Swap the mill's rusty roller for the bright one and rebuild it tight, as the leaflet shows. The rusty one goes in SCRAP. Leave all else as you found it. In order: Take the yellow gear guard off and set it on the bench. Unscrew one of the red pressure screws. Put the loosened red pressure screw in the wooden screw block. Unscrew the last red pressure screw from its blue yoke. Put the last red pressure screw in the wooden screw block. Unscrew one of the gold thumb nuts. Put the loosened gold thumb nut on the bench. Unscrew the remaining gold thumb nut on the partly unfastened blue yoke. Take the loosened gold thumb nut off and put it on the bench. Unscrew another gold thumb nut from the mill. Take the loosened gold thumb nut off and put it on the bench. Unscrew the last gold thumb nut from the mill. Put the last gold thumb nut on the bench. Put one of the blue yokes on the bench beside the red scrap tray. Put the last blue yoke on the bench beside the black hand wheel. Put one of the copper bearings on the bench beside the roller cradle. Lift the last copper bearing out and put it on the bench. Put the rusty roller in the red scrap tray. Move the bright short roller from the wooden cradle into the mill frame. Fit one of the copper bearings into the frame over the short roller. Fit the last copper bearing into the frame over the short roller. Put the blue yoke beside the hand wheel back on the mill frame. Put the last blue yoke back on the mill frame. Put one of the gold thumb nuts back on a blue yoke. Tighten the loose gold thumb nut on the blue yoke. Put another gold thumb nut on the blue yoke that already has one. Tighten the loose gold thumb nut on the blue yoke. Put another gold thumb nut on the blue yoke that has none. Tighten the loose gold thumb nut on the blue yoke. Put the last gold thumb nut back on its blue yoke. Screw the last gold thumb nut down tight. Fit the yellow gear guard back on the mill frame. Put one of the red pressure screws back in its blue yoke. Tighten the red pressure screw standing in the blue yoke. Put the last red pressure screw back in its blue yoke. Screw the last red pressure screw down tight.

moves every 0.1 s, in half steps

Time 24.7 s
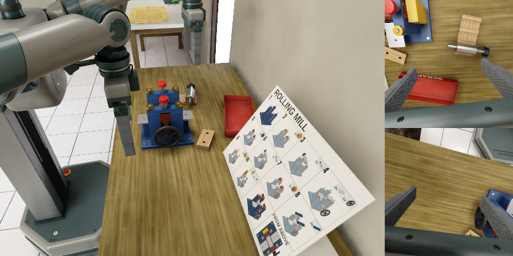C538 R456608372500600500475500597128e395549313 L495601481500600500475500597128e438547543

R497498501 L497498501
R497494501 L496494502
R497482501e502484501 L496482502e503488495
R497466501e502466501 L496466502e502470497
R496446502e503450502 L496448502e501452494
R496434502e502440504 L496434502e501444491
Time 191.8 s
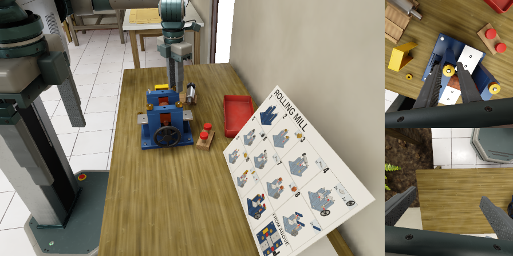C538 R442579327500600500501500600128e368520286 L481618449500600500558500418031e473556534

L497498501500646500500
L497498501500646500500
L497498501498646499500
L499498502498646499500e500500500
L498498503498646499500
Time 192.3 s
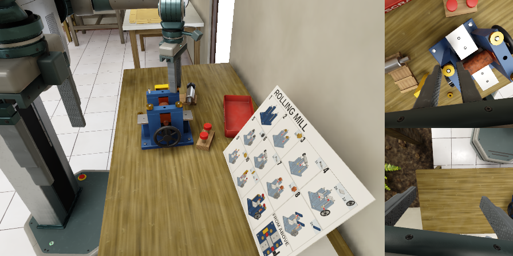C538 R442579327500600500501500600128e368520286 L481618449500600500459500409031e473556534

L498498503500640500500
L496498502500616500500
L497498501500584500500
L499498502500548500500
L499500502500524500500
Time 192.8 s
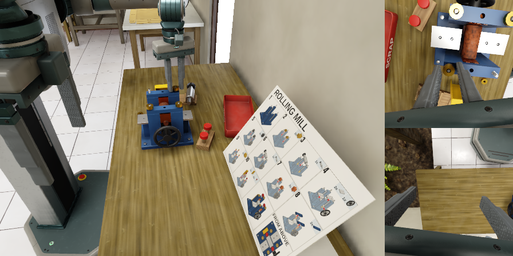C538 R442579327500600500501500600128e368520286 L481618449500600500408500462031e473556534

hold
L496500502500502500487
L496498502
hold
hold
L498498503500492500494
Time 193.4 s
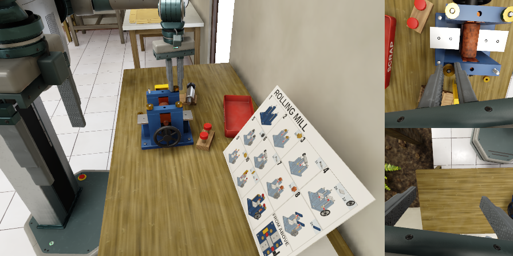C538 R442579327500600500501500600128e368520286 L481618449500600500406500465022e473557534

L498498503500454500500
L498498503500408500500e501492498
L498498503500372500500
L498498503500358500500
L498498503500354500500
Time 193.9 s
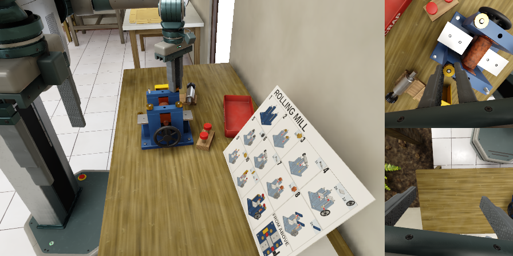C538 R442579327500600500501500600128e367520286 L481618449500600500442500418022e473556534

L497498501500352500500
L497498501500352500500
L497498501500352500500
L497498501500352500500e501494498
L497498501500352500500
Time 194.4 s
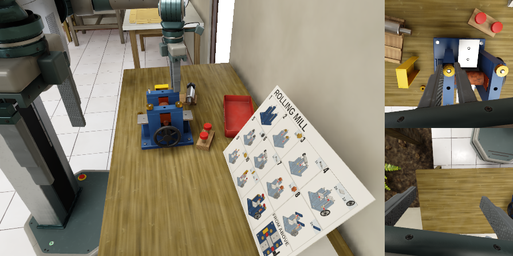C538 R442579327500600500501500600128e368520286 L481618449500600500532500405022e473556534

L497498501500352500500
L497498501500352500500
L497498501500352500500
L497498501500352500500
L499498502500352500500
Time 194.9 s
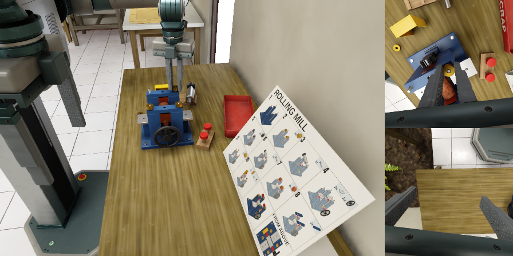C538 R442579327500600500501500600128e368520286 L481618449500600500599500490022e473556534

L499498502500352500500e503496499
L499498502500352500500
L499498502500352500500
L499498502500352500500
L499498502500352500500e500494496
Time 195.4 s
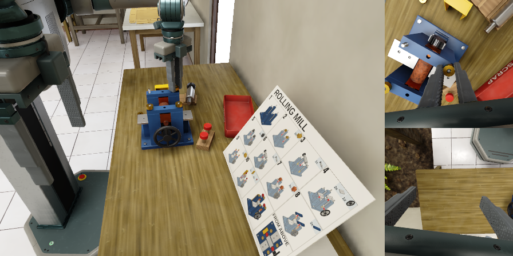C538 R442579327500600500501500600128e368520286 L481618449500600500567500574022e473555534

L499496502500352500500
L499496502500352500500
L499494502500352500500
L499494502500352500500
L499492502500352500500
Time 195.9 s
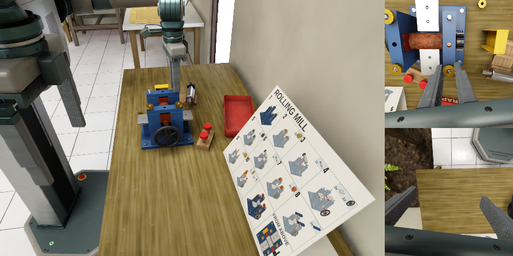C538 R442579327500600500501500600128e368520286 L481618449500600500460500592022e473554534

L499492502500358500500e500490500
L499492502500398500500
L499492502500442500500
hold
hold
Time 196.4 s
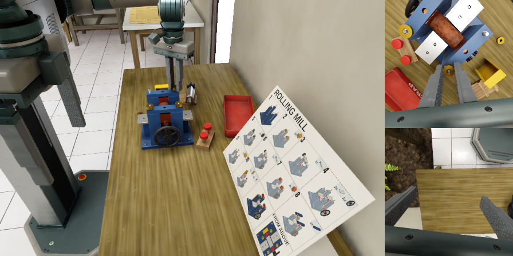C538 R442579327500600500501500600128e367520286 L481618449500600500412500548022e473553534

hold
hold
L499494502500546500510
L499496502500592500509
L496500502500630500500
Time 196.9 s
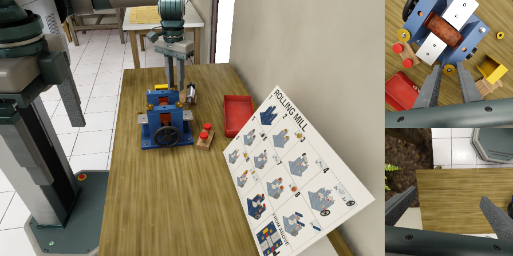C538 R442579327500600500501500600128e367520286 L481617449500600500422500563031e473553534

L496504502500642500500
L498502503500646500500
L498502503500646500500e501504498
L498500503500646500500
L497498501500646500500
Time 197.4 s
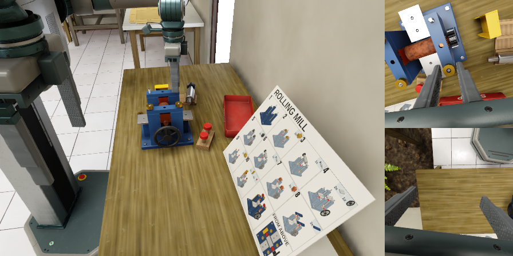C538 R442579327500600500501500600128e368520286 L481618449500600500502500600031e473555534

L497498501500646500500
L499498502500646500500
L499498502500646500500e501500498
L498498503500646500500
L496498502500644500500
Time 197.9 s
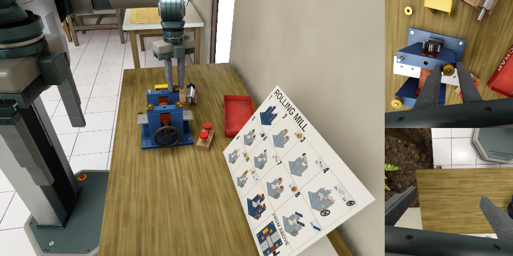C538 R442579327500600500501500600128e368520286 L481618449500600500592500540031e473555534

L496498502500644500500
L497498501498646499500e501500498
L499498502498646499500
L499498502498646499500
L498498503500646500500
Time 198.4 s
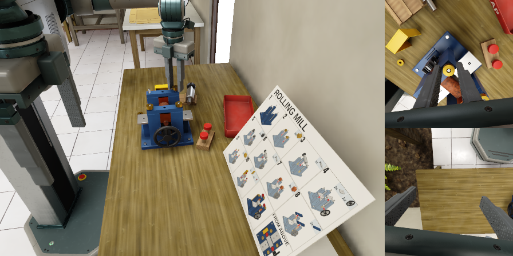C538 R442579327500600500501500600128e368520286 L481618449500600500582500443031e473556534

L499498502500646500500
L499498502500646500500e501500494
L499498502498646499500
L496498502498646499500
L496498502498646499500
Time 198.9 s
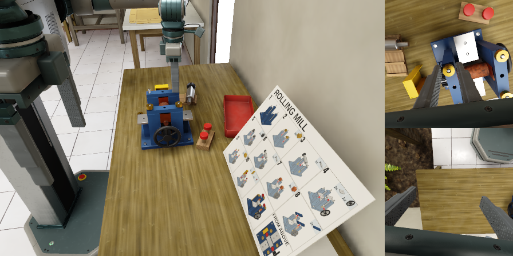C538 R442579327500600500501500600128e368520286 L481618449500600500503500400031e473556534

L496498502500644500500
L499500502500644500500e501496498
L499500502500640500500
L499498502500616500500
L499498502500586500500
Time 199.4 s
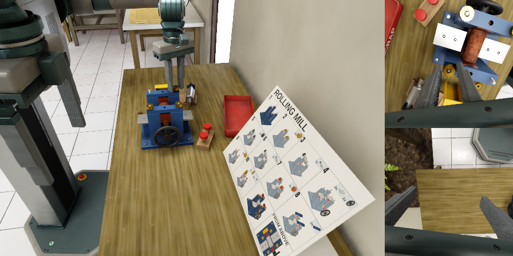C538 R442579327500600500501500600128e368520286 L481618449500600500413500451031e473556534

L499498502500550500500
hold
L496498502
L496498502498502499487
hold
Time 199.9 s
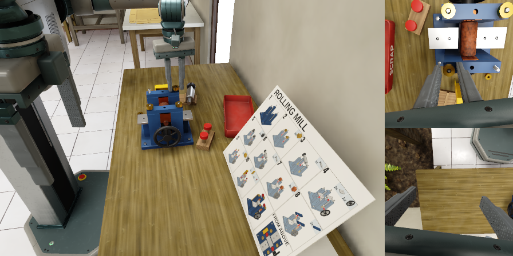C538 R442579327500600500501500600128e368520286 L481618449500600500404500471031e473556534

hold
hold
L499498502500492500494
L499498502500452500500
L499498502500408500500
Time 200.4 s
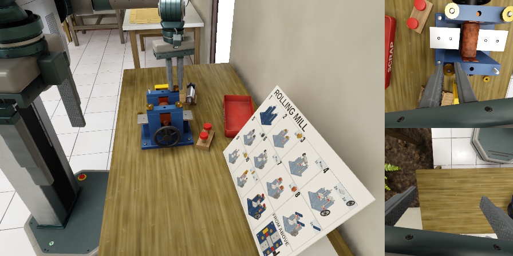C538 R442579327500600500501500600128e368520286 L481618449500600500406500466022e473556534

L499498502500372500500
L499498502500358500500
L499498502500354500500e501494498
L499498502500352500500
L499498502500352500500
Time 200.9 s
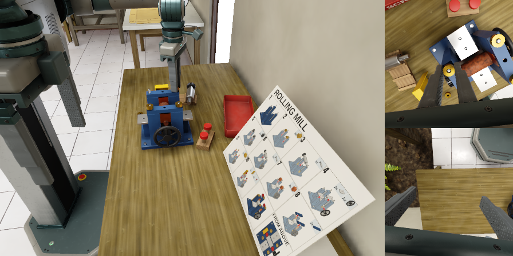C538 R442579327500600500501500600128e368520286 L481618449500600500484500401022e473556534

L499498502500352500500
L499498502500352500500
L497498501500352500500
L497498501500352500500e501496498
L497498501500352500500
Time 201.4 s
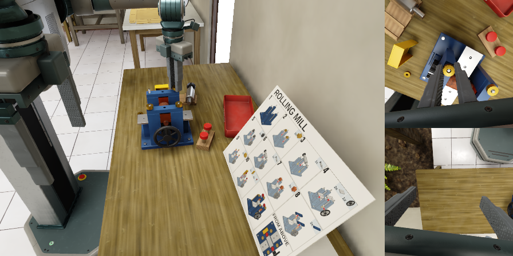C538 R442579327500600500501500600128e368520286 L481618449500600500570500429022e473556534

L497498501500352500500
L499498502500352500500
L499498502500352500500
L499498502500352500500e501498498
L499498502500352500500
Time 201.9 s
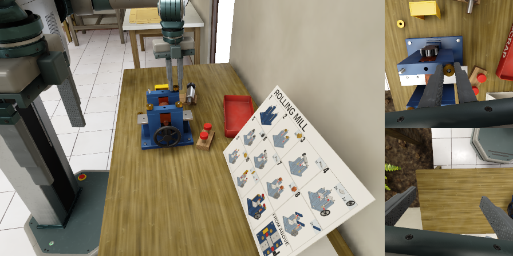C538 R442579327500600500501500600128e368520286 L481618449500600500594500535022e473555534

L499498502500352500500
L499498502500352500500
L499498502500352500500e500494496
L499496502500352500500
L499496502500352500500
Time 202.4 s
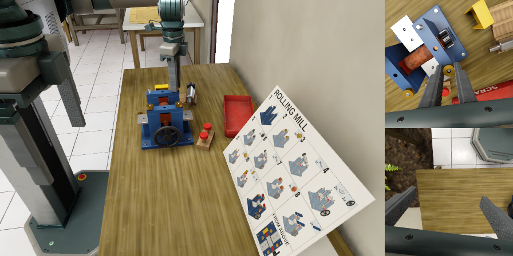C538 R442579327500600500501500600128e368520286 L481618449500600500517500599022e473554534

L499494502500352500500
L499494502500352500500
L499492502500352500500e500492500
L499492502500358500500e500488500
L499492502500398500500e500488500
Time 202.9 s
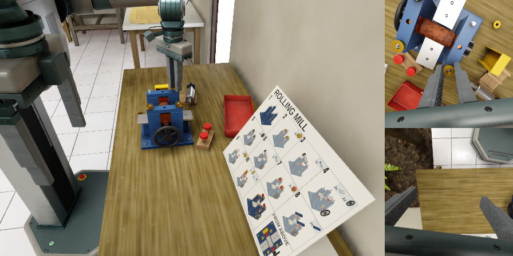C538 R442579327500600500501500600128e368520286 L481618449500600500431500572022e473554534

L499492502500442500500e500494500
Le501500498
hold
hold
hold
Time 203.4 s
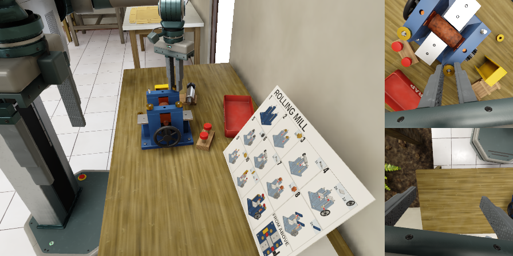C538 R442579327500600500501500600128e368519286 L481618449500600500415500553022e473553534

hold
L499494502500542500510
L499496502500584500509
L498498503500618500500
L496504502500630500500
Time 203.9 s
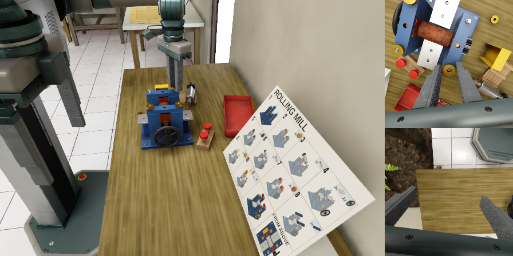C538 R442579327500600500501500600128e368519286 L481617449500600500446500584031e473554534

L498502503500632500500
L496500502500632500500e501500498
L496500502500632500500
L496498502500632500500
L499498502500632500500
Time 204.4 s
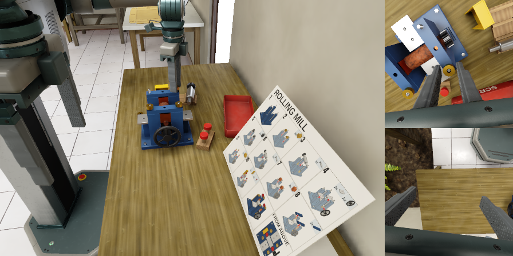C538 R442579327500600500501500600128e368519286 L481618449500600500535500594031e473554534

L499498502500632500500
L499498502500632500500e501498498
L497498501500632500500
L497498501500632500500
L496498502500632500500
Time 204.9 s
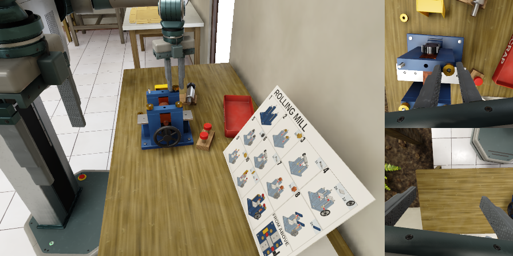C538 R442579327500600500501500600128e368519286 L481618449500600500596500527031e473554534

L498498503500632500500
L498498503498628499500
L499500502498608499500e500498500
L499500502500582500500
L497498501500548500500
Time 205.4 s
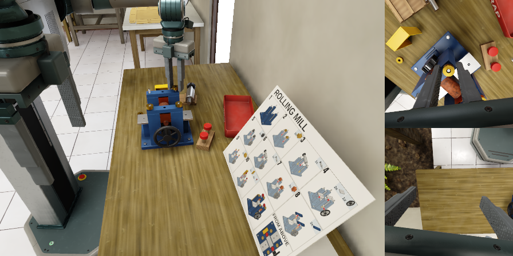C538 R442579327500600500501500600128e368519286 L481618449500600500588500452031e473555534

hold
hold
L498498503500502500481
hold
hold
hold
